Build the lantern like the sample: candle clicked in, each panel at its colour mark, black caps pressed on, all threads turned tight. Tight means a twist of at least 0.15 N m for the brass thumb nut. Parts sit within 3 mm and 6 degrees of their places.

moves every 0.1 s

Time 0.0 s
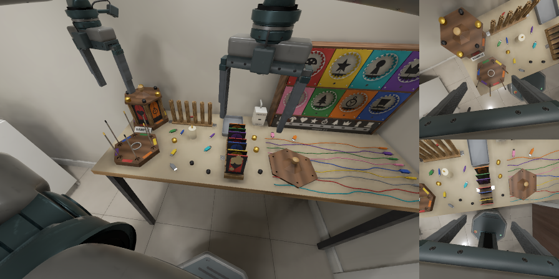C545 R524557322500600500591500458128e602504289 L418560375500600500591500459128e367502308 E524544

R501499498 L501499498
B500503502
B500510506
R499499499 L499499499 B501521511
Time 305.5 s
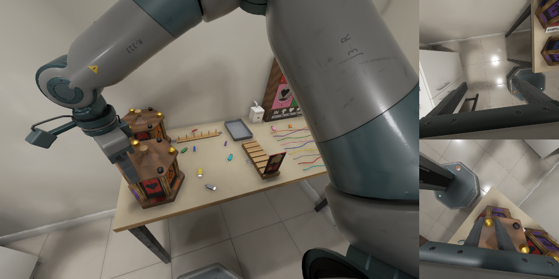C542 R444591311500600500429500570034e520487323 L343561291500600500597500526128e346503206 E484542

R501499499500477500500
R501499499500456500500
R501500499500440500500
R501500500500432500500
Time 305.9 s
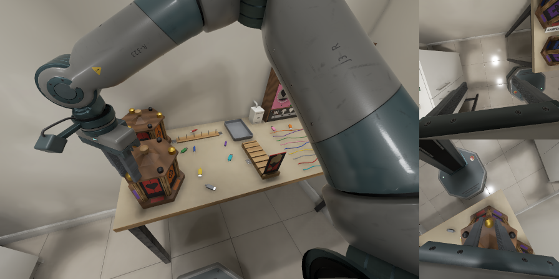C542 R444591311500600500405500531034e521491327 L343561291500600500597500526128e346503206 E484542

R501499500500429500500e503529522
R501499499500428500500
R502499499500427500500
R502499499500427500500
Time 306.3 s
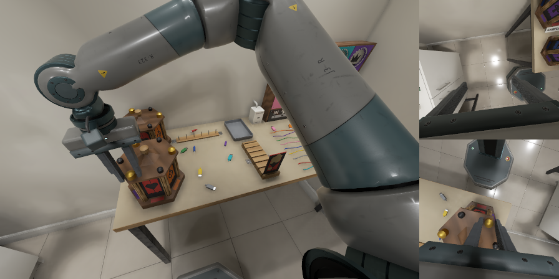C542 R444591311501600500411500454034e522500334 L343561291500600500597500526128e346503206 E484542

R502499500500427501500
R501500500500427501500
R501500500500427500500e499526513
R501500499500427500500
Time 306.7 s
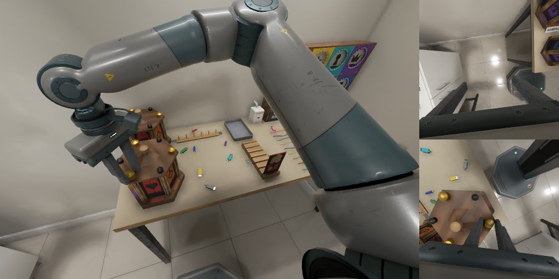C542 R444591311500600500472500404034e523510339 L343561291500600500597500526128e346503206 E484542

R501499499500427500500
R501499499500427500500
R502499499500427500500
R501499499500427500500
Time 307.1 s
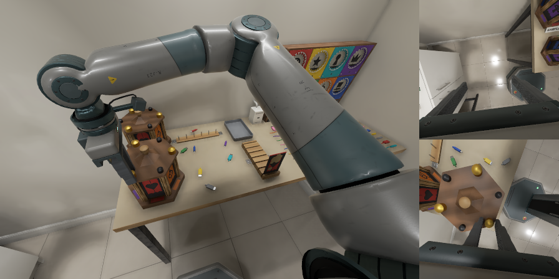C542 R444591311500600500549500413034e522517342 L343561291500600500597500526128e346503206 E484542

R501499499500427500500e497522507
R501500499500428500500
R501500499500428500500
R501499500500427500500
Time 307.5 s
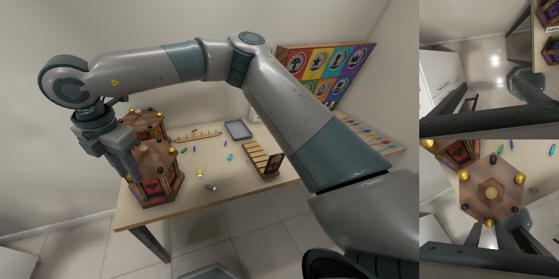C542 R444591311500600500597500475034e522524345 L343561291500600500597500526128e346503206 E484542

R502499499500427500500
R501499500500427500500
R502500499500427500500e497517503
R501499499500427500500
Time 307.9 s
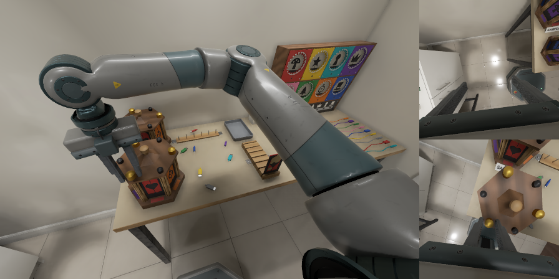C542 R444591311500600500585500552034e521531346 L343561291500600500597500526128e346503206 E484542

R501499499500427500500
R501499499500427500500
R501500499500427500500
R501499499500431500500
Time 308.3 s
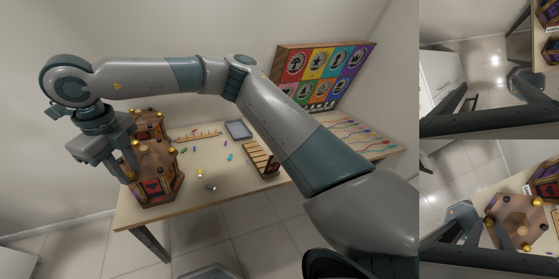C542 R444591311500600500522500598034e520536347 L343561291500600500597500526128e346503206 E484542

R501499500501449500500
hold
hold
R502500499500496500466
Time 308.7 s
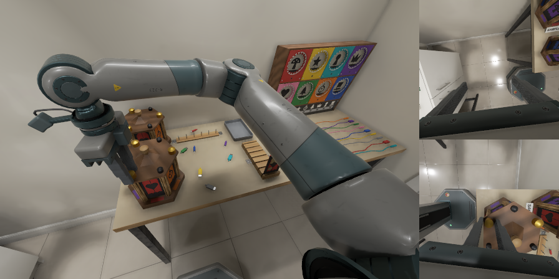C542 R444591311500600500488500599028e519538347 L343561291500600500597500526128e346503206 E484542

hold
hold
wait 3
R502500499500523500500
R502500499500546500500e502490499
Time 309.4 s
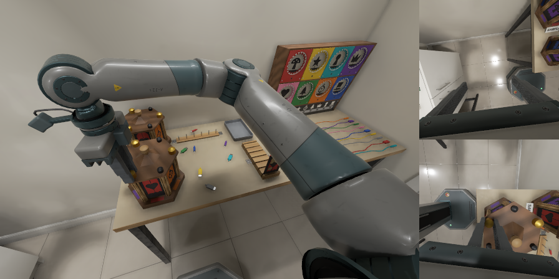C542 R444591311500600500492500600024e519538347 L343561291500600500597500526128e346503206 E484542

R502500499500564500500
R502500499500571500500
R502500499500574500500
R502500499500575500500
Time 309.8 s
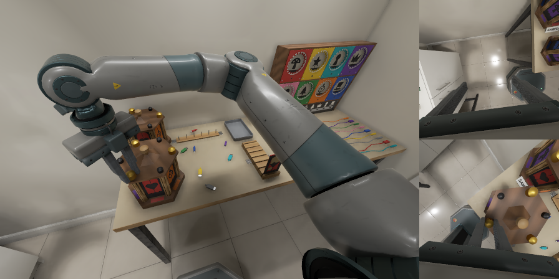C542 R444591311500600500560500580024e520533346 L343561291500600500597500526128e346503206 E484542

R502500499500575500500
R501499499500575500500e504481497
R501499499500575500500
R501499499500575500500
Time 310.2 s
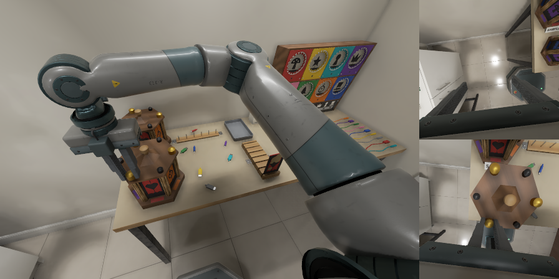C542 R444591311500600500599500510024e521528345 L343561291500600500597500526128e346503206 E484542

R501499499501575500500
R501499499501575500500
R501499499501575500500
R501499499500575500500e502477493
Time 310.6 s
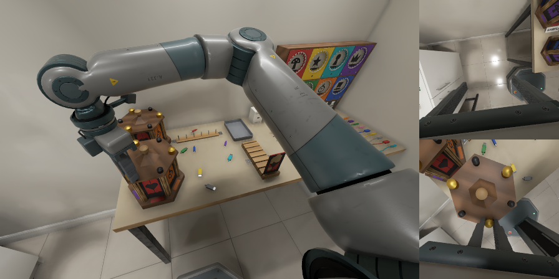C542 R444591311500600500575500434024e522522344 L343561291500600500597500526128e346503206 E484542

R501499499500575500500
R501499499500575500500
R501499499500575500500
R501499499500575500500
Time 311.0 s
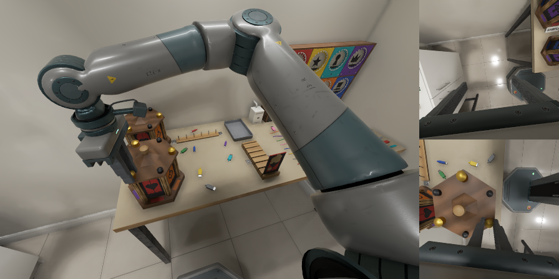C542 R444591311500600500503500400024e522514341 L343561291500600500597500526128e346503206 E484542

R501499499501575500500
R501499500500575500500e499472485
R501499500500574500500
R501499500501574500500
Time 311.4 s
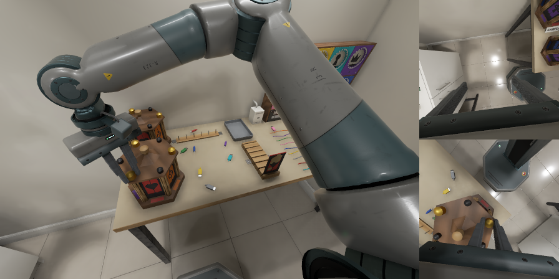C542 R444591311500600500429500430024e523505337 L343561291500600500597500526128e346503206 E484542

R501499500501575500500
R501499500501575500500
R501499500500575500500
R501499500500575500500
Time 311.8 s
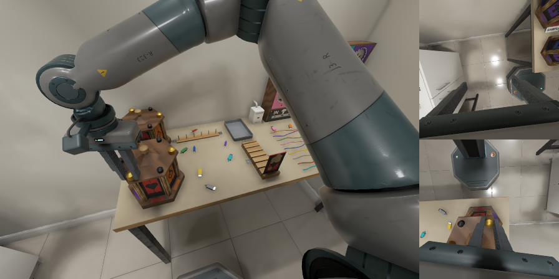C542 R444591311500600500400500505024e522496331 L343561291500600500597500526128e346503206 E484542

R501499500500575499500
R502499500500571499500
R502499500501552499500
R502499500501530499500
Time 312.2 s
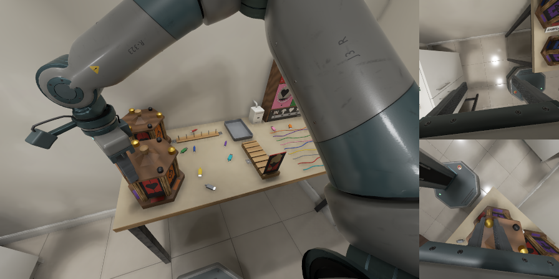C542 R444591311499600500431500572024e520487323 L343561291500600500597500526128e346503206 E484542

hold
hold
hold
hold
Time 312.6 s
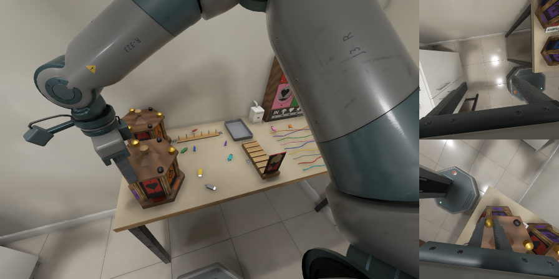C542 R444591311500600500439500580024e520486322 L343561291500600500597500526128e346503206 E484542

R502499500500500500510
hold
hold
R501499499
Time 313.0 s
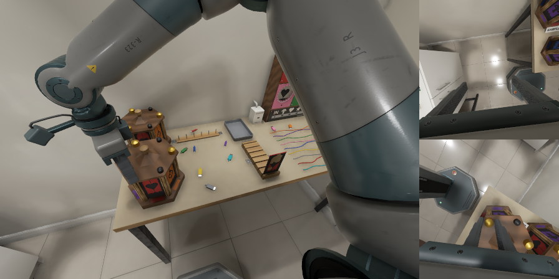C542 R444591311500600500439500580034e520486322 L343561291500600500597500526128e346503206 E484542

R501499499500496500500
R501499499500477500500
R501499499500455500500
R501499499500438500500
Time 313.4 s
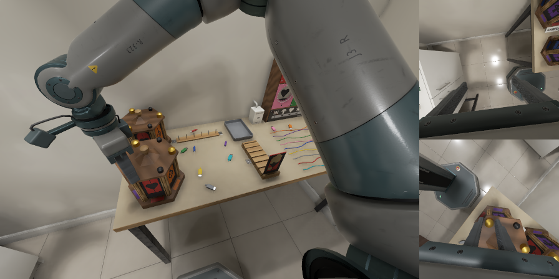C542 R444591311500600500425500566034e520488324 L343561291500600500597500526128e346503206 E484542

R501500500500430500500
R501499500500427500500
R501499499500426500500
R501499499500426500500e501530520
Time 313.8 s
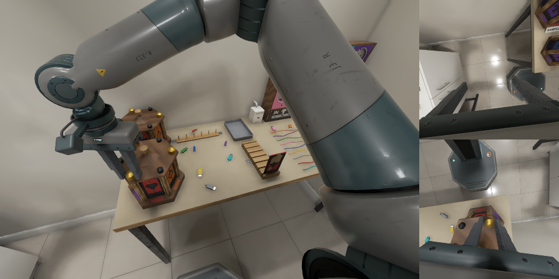C542 R444591311500600500400500494034e522498332 L343561291500600500597500526128e346503206 E484542

R501499499500426500500
R501499500500425500500
R501500500500425500500
R501500500500425500500
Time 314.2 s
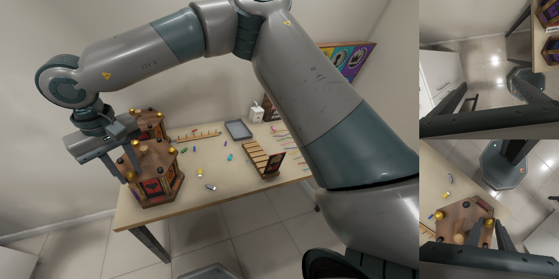C542 R444591311500600500437500423034e522507338 L343561291500600500597500526128e346503206 E484542

R502500499500425500500e498527512
R502499499499425500500
R501499499499426500500
R501499499500426500500
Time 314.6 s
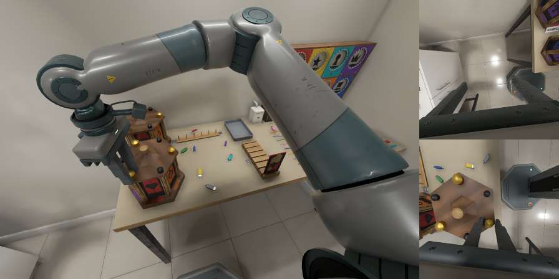C542 R444591311500600500514500401034e522516342 L343561291500600500597500526128e346503206 E484542

R501499499500426500500
R501499499500425500500e497522507
R501499499500425500500
R501500499500425500500
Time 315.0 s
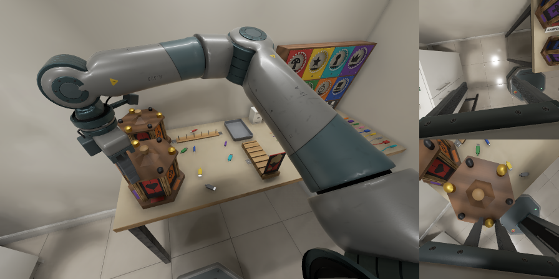C542 R444591311500600500582500442034e522523344 L343561291500600500597500526128e346503206 E484542

R502499499500425500500
R502500499500425500500
R501499500500425500500
R501500499500425500500e495517502
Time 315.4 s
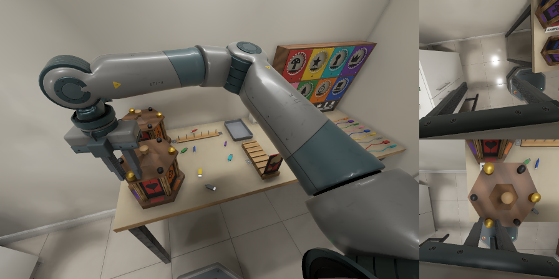C542 R444591311500600500598500521034e521530346 L343561291500600500597500526128e346503206 E484542

R501499499500425500500
R501499499500425500500
R501499499500425500500
R502500500500426500500
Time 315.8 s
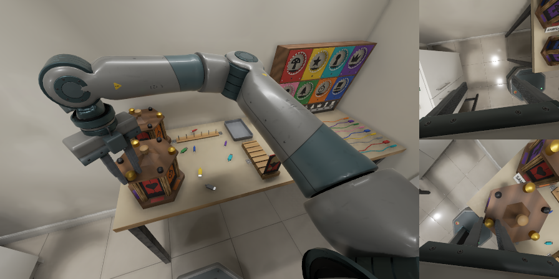C542 R444591311500600500551500586034e520535347 L343561291500600500597500526128e346503206 E484542

R501499500500429500500
R501499500500448500500
R501499499
hold
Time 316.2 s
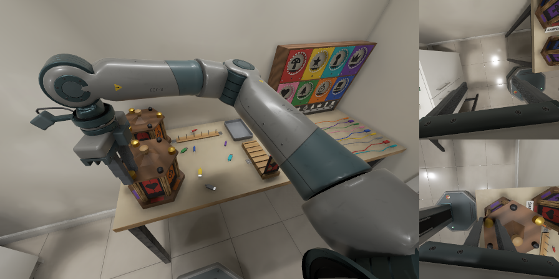C542 R444591311500600500491500600034e519539347 L343561291500600500597500526128e346503206 E484542

R502499499501496500466
hold
hold
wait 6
R502499500
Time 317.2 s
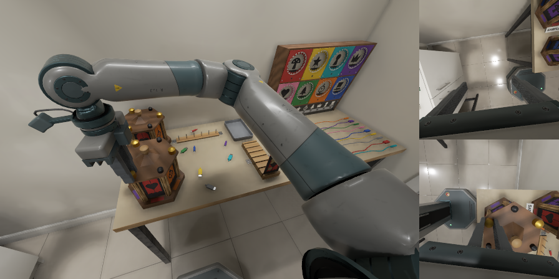C542 R444591311500600500487500599024e519539347 L343561291500600500597500526128e346503206 E484542

hold
hold
R502499500500523500500
R502499500500546500500e502489499
R502499500500564500500
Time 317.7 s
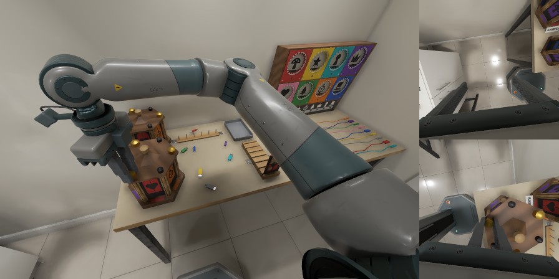C542 R444591311500600500515500599024e519538347 L343561291500600500597500526128e346503206 E484542

R502499500500571500500
R502499500500574500500
R502499500500575500500
R502499500500575500500
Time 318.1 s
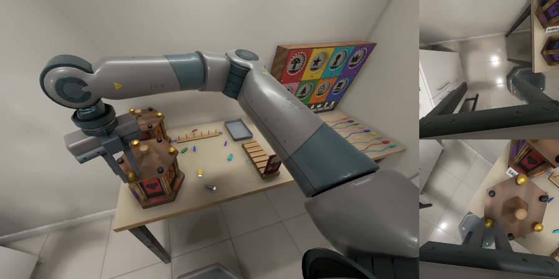C542 R444591311500600500581500558024e520533347 L343561291500600500597500526128e346503206 E484542

R502499500500575500500e502481496
R502499500500575500500
R502499500500576500500
R502499500500576500500
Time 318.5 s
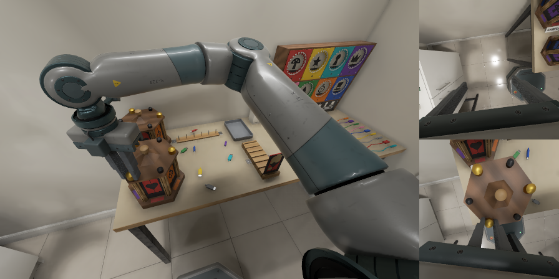C542 R444591311500600500598500480024e522527345 L343561291500600500597500526128e346503206 E484542

R502499500500576500500
R502499500500575500500
R502498500500575500500e501476492
R502498500500575499500
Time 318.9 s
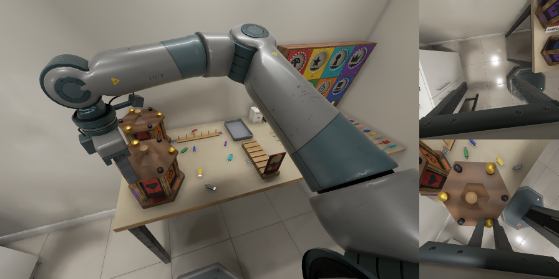C542 R444591311499600500553500415024e522521344 L343561291500600500597500526128e346503206 E484542

R502498500500576499500
R502498500500576499500
R502498500500576500500
R502498500500576500500
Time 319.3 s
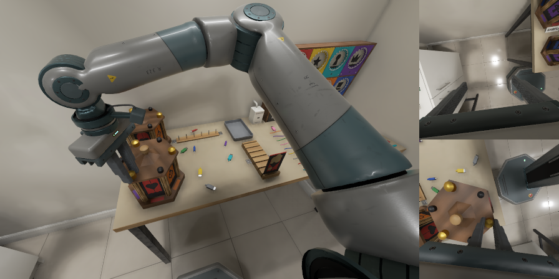C542 R444591311500600500473500404024e523513341 L343561291500600500597500526128e346503206 E484542

R502498500500576500500e499472486
R502498500500575500500
R502498500500575500500
R502498500500575500500
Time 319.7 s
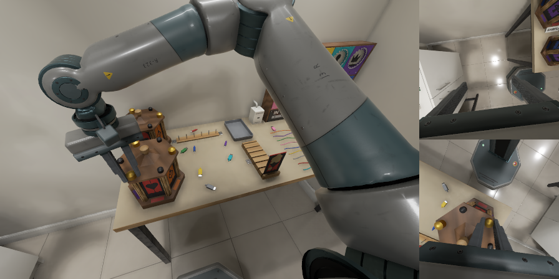C542 R444591311500600499411499454024e523505337 L343561291500600500597500526128e346503206 E484542

R502498500501576499500
R502498500501576499500
R502498500501576499500e493468474
R502498500500575499500
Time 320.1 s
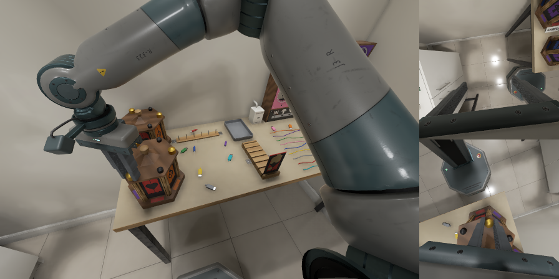C542 R444591311499600500406500534024e522495330 L343561291500600500597500526128e346503206 E484542

R502498500500572499500
R502498500500553499500
hold
hold
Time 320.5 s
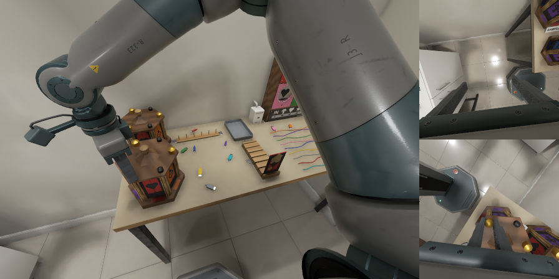C542 R444591311500600500437500578024e520487324 L343561291500600500597500526128e346503206 E484542

hold
hold
hold
R502498500500500500510
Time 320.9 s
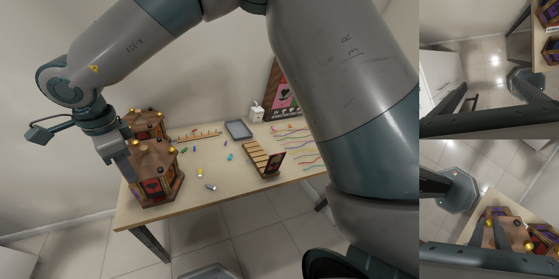C542 R444591311500600500439500579024e520487323 L343561291500600500597500526128e346503206 E484542

hold
hold
hold
R501499499500496500500
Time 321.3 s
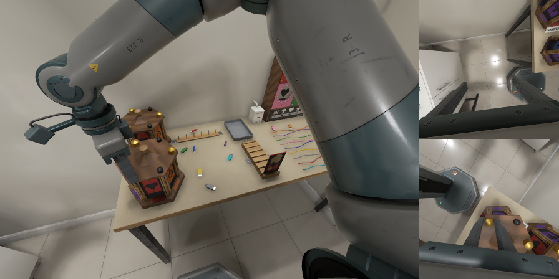C542 R444591311500600500439500579034e520487323 L343561291500600500597500526128e346503206 E484542

R501499499501477500500
R501499499501455500500
R502500499500438500500
R502500500500430500500
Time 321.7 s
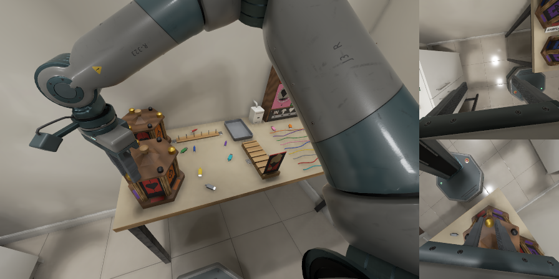C542 R444591311500600500409500542034e521491327 L343561291500600500597500526128e346503206 E484542

R501499500500427500500
R501499500500426500500
R501499499500426500500
R501499499500426500500e500529518
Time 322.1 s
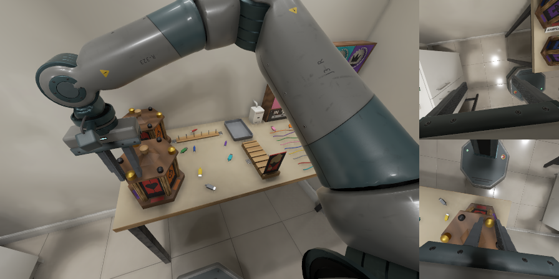C542 R444591311500600500407500463034e523501335 L343561291500600500597500526128e346503206 E484542

R501499499500426500500
R501499499500425500500
R501500499500425500500
R501500500500425500500
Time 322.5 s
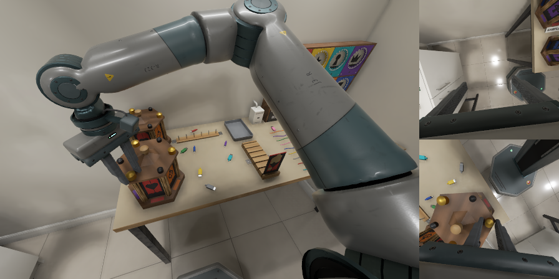C542 R444591311500600500463500407034e523510339 L343561291500600500597500526128e346503206 E484542

R502500500500426500500
R502499500500426500500e498524509
R501499499500426500500
R501499499500425500500
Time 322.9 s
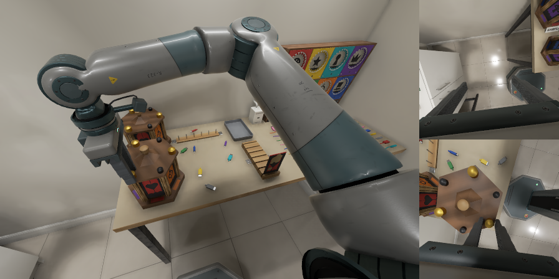C542 R444591311500600500543500410034e522518343 L343561291500600500597500526128e346503206 E484542

R501499499500425500500
R501499499500425500500
R501499500500425500500e496521505
R501499499500425500500
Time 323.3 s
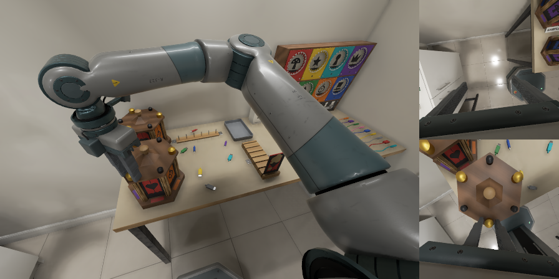C542 R444591311500600500595500470034e522525345 L343561291500600500597500526128e346503206 E484542

R502499499500426500500
R502500499500426500500
R501500499500425500500
R501500500500425500500
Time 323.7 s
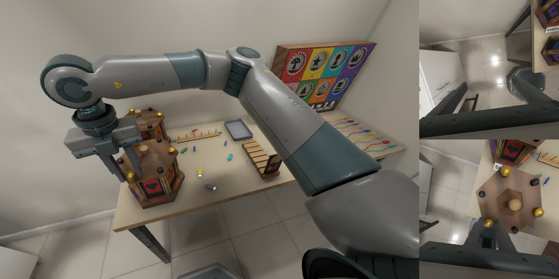C542 R444591311500600500587500549034e521532346 L343561291500600500597500526128e346503206 E484542

R501499499500425500500e495514501
R502499499500425500500
R501499499500425500500
R501499499501429500500
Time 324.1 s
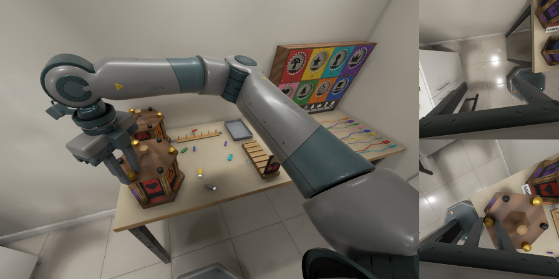C542 R444591311500600500523501597034e520536347 L343561291500600500597500526128e346503206 E484542

R501499499501448500500
hold
hold
R501500500500496500466
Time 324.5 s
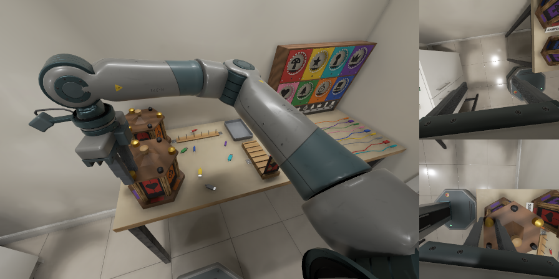C542 R444591311500600500488500599034e519539347 L343561291500600500597500526128e346503206 E484542

hold
hold
hold
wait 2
R501499500500523500500
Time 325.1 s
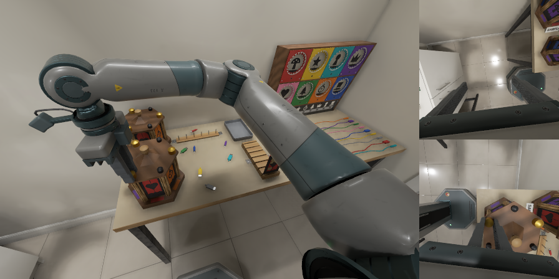C542 R444591311500600500487500599024e519539347 L343561291500600500597500526128e346503206 E484542

R501499500500546500500
R501499500500564500500
R501499500500571500500
R501499500500574500500e503483498
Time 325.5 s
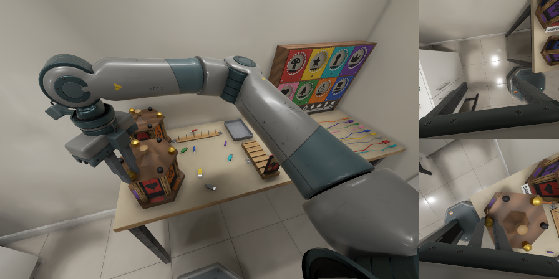C542 R444591311500600500542500591024e519536347 L343561291500600500597500526128e346503206 E484542

R501499500500575500500
R502499500500576500500
R502499500500576500500
R502499500500576500500
